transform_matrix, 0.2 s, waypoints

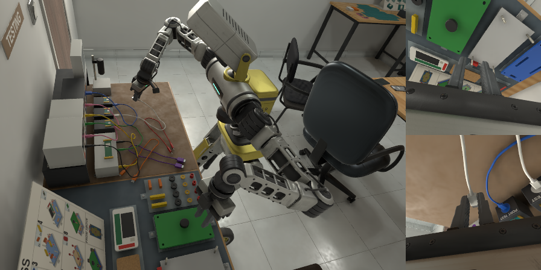R 379 -307 64, 23 -20 -95, 66 75 0, 15. L 294 448 182, 25 7 -97, -26 97 0, 26. Base. Camera 523 797 902, -32 -65 -69, -94 30 15
right matrix: -0.715 0.660 0.229 0.379 0.630 0.751 -0.196 -0.307 -0.302 0.004 -0.953 0.064; gripper: 0.015
left matrix: -0.932 -0.261 0.252 0.294 -0.253 0.965 0.065 0.448 -0.260 -0.003 -0.966 0.182; gripper: 0.026
base: 0.000 0.000 0.000

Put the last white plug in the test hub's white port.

right matrix: -0.805 0.534 0.257 0.381 0.510 0.845 -0.158 -0.303 -0.302 0.004 -0.953 0.115; gripper: 0.000
left matrix: -0.932 -0.261 0.252 0.294 -0.253 0.965 0.066 0.448 -0.261 -0.003 -0.965 0.182
